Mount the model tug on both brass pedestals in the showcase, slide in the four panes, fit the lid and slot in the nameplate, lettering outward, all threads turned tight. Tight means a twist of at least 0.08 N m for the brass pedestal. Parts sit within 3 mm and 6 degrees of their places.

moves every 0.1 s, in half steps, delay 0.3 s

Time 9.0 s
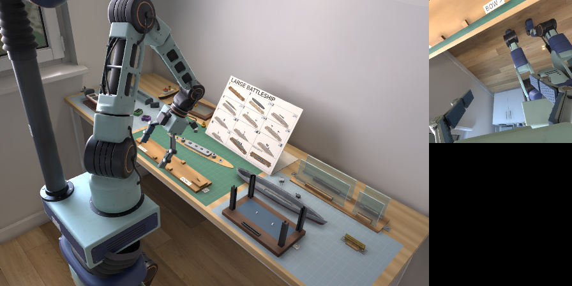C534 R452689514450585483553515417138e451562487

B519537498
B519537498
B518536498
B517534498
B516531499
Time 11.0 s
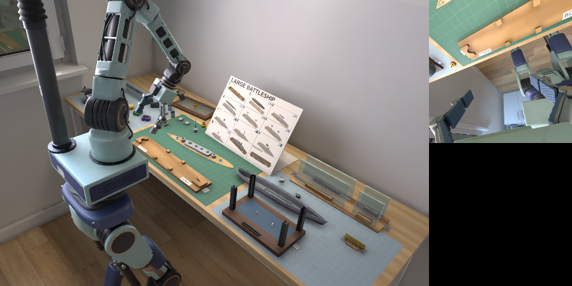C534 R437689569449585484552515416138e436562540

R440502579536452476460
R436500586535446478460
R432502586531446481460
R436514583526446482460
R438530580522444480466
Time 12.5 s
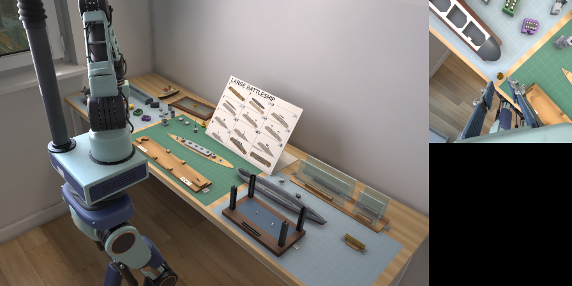C534 R402715616500600499597500523036e405579559

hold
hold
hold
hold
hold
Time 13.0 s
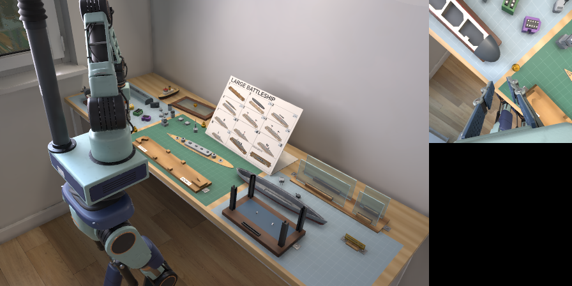C534 R402717616500600500597500523036e405579560

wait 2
R500478500
R504458502
R525458512
R549472523
R567494532500498500500
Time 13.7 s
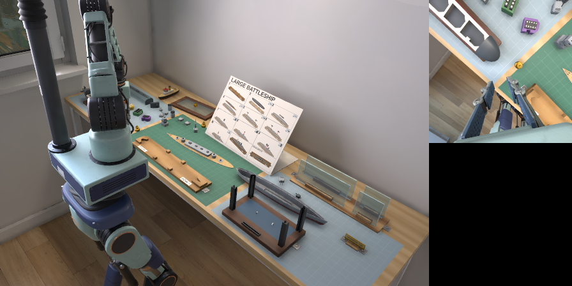C534 R402715616500600500597500523036e405578559

R568514533
R545536522
R516546509
R499532502
hold
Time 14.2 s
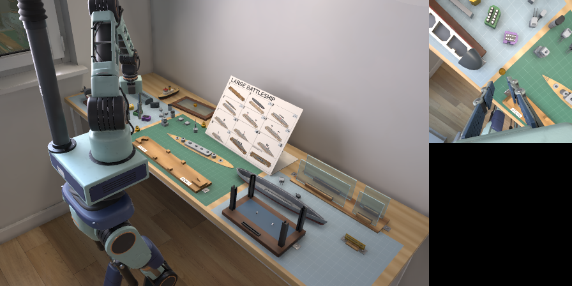C534 R417711623500600500597500524036e413578560

R500500500
hold
hold
hold
hold
hold
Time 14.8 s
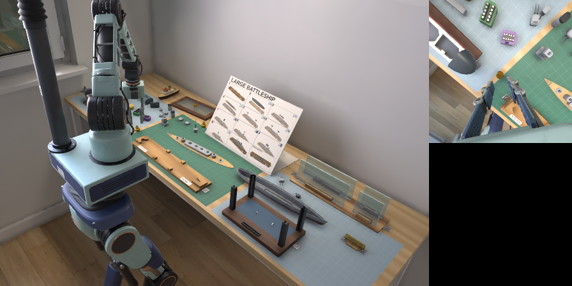C534 R417716623500600500597500524036e414582564

R499516506500502500500
R498530512
R498538512
R500536509
R501534503
R499530502
R500518500
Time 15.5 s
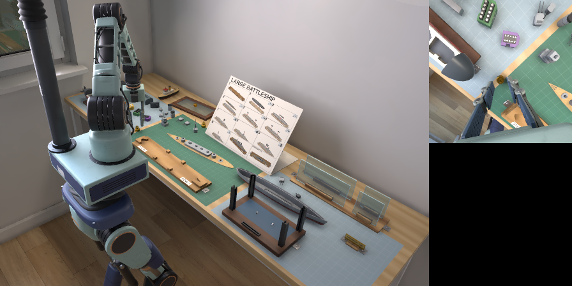C534 R417723625500600500597500523036e414586567

hold
hold
hold
R498500499500500500480
hold
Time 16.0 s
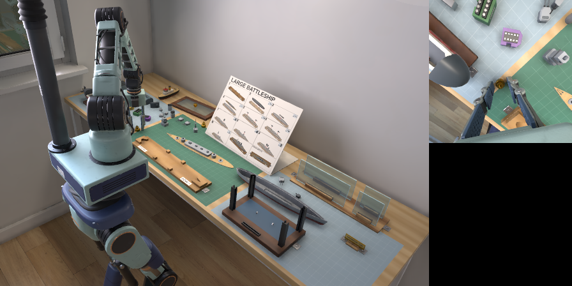C534 R417728626500600500597500523036e414590570

hold
hold
hold
hold
R500480500500500500492
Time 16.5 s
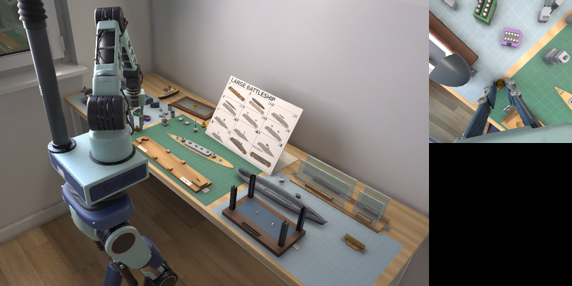C534 R417728625500600500597500523023e414590570

R500458500
R500436500
R503424499e498458467
R514420487500496500500e504450459
R527424472500492500500e517444452
R550440450504486500500e531440444
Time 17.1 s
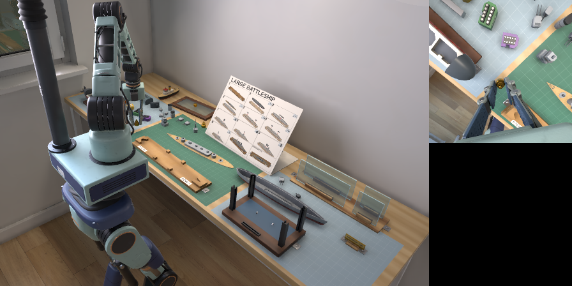C534 R417717625500600501597500523023e414585566

R567460432507480499500
R575474423513478498500
R575482423516480495500
R576490421518480492500
R578494422517480489500
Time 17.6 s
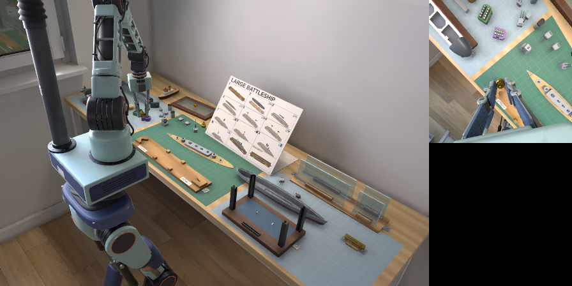C534 R429701613500600506594498535023e420569552

R580496425514480487500
R584498427509480487500
R588500432501480487500
R590500436492480489500
R591500434489480491500
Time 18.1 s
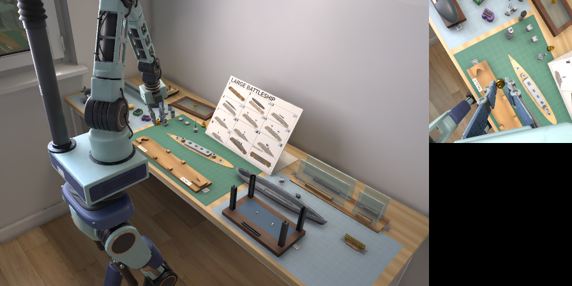C534 R448699594505597522586484549023e431557533

R589500430486482492500
R586500427489482491500
R585500426489482491500
R581500424490482492500
R579500423490482492500e522500476
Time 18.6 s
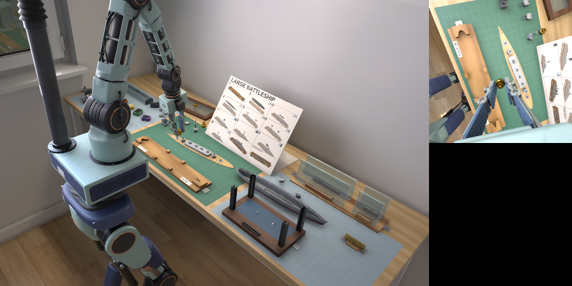C534 R474699573511598517572480567023e442555524

R578500417490482492500
R575498418491482491500
R572498416492482489500
R571500413492480489500
R565500411492480489500
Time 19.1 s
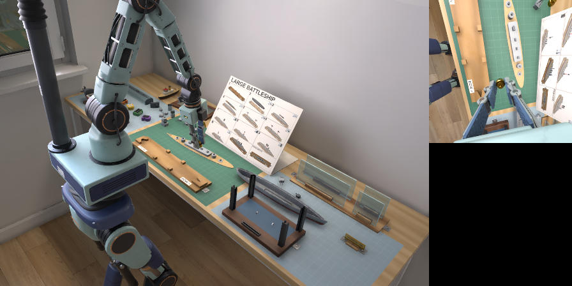C534 R495699551514598512558482580023e451555515

R562500409491482491500
R557500406489480496500
R558500407486480504500
R565500411486480508500e541516463
R572502416489480512500e551524466
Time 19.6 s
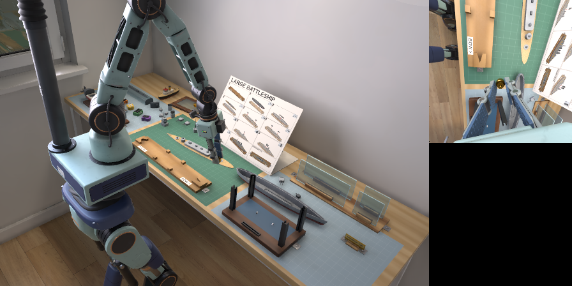C534 R512699529521597509542483589023e457556504

R577506419491480516500
R577512419493480517500
R573520422495478513500e566550447
R571526425497480510500e563556432
R561532435499482506500e552556426
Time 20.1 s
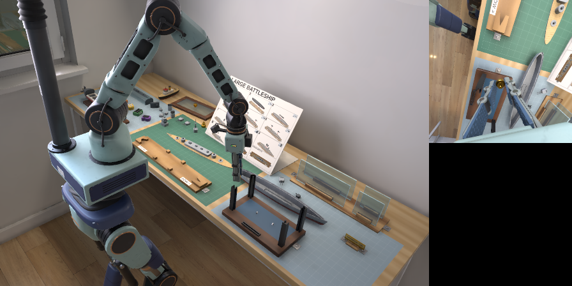C534 R532700502508600501523497597023e470561492

R548530451499486502500e537548438
R525518475e517528466
Re503508490
R499498502
R500498500500500500500
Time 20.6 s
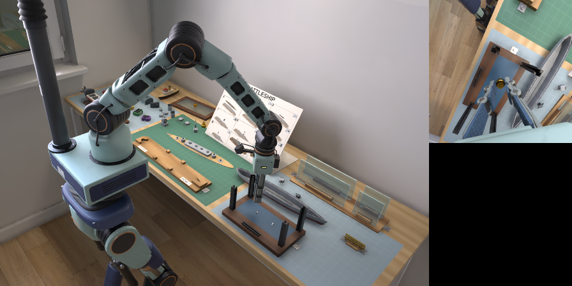C534 R548708485500600500507500600023e485576475

R500500500
hold
hold
hold
hold
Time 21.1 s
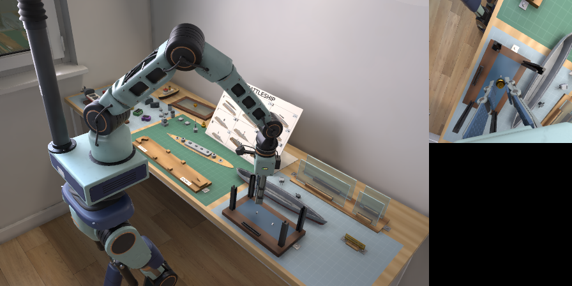C534 R548708485500600500507500600023e486577473

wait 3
R502516501
R502534501e518522485
R503542499e521528482
R503540499
R500538500
R502532501
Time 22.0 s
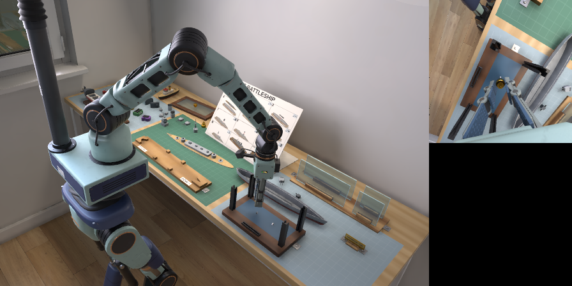C534 R548713485500600500507500600023e488579472

R500518500
hold
hold
hold
hold
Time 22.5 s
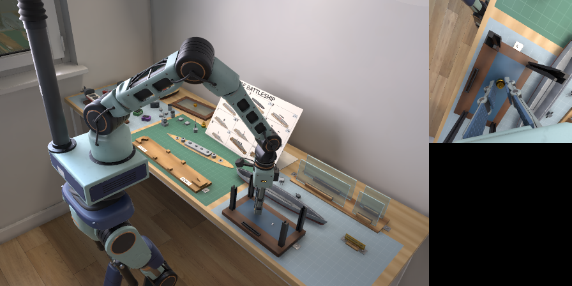C534 R548720485500600500507500600023e492585471

R500504500
R500508500
R500510500
R500508500
R500508500
R500508500
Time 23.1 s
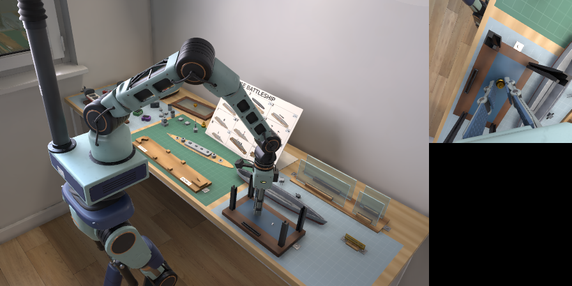C534 R548721485500600500507500600023e493585471

R500500500
hold
hold
hold
hold
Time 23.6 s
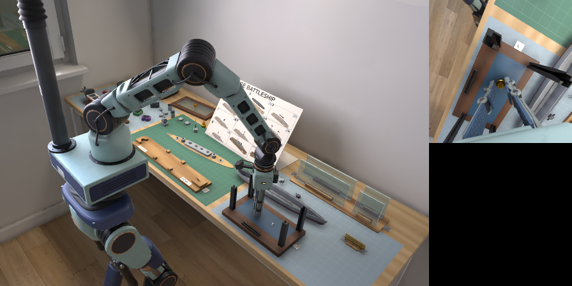C534 R548722485500600500507500600023e493586471

hold
R500500500500546500500
R500500500500592500500
R500500500500610500500
R500500500500610500500
R500500500500612500500
R498500499499612502500
